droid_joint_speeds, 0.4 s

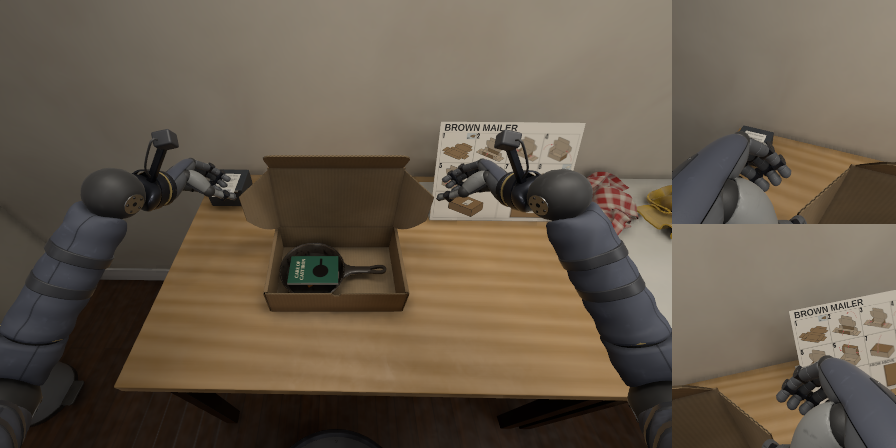R joints 25 41 -13 115 38 -69 72, 594 -231 1067, 33 61 -72, 89 -47 2, 40, tips 15 19 124, 21 74 125, 4 74 126, -13 75 121, -28 77 109. L joints 25 42 -13 115 39 -68 72, 594 236 1067, 33 -61 -72, -89 -46 -2, 40, tips 15 -19 124, 21 -75 125, 4 -74 125, -12 -75 122, -28 -77 109. Torso joints 759. Base. Head 0 48. Camera 129 1 1469, 67 0 -74, 0 -100 0

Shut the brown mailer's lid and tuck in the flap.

[-0.05, 0.08, -0.01, -0.27, 0.43, 0.39, -0.54, 0.36, 0.000, -0.028, 0.000, 0.000, 0.030, 0.000, 0.000, 0.030, 0.000, 0.000, 0.028, 0.000, 0.002, 0.024, 0.002, -0.05, 0.09, 0.00, -0.25, 0.45, 0.39, -0.55, 0.36, 0.000, 0.027, 0.001, 0.000, -0.027, 0.000, 0.000, -0.030, 0.000, 0.000, -0.030, 0.000, 0.000, -0.027, 0.003, 0.000, 0.000, 0.000, 0.000, 0.00, 0.00]
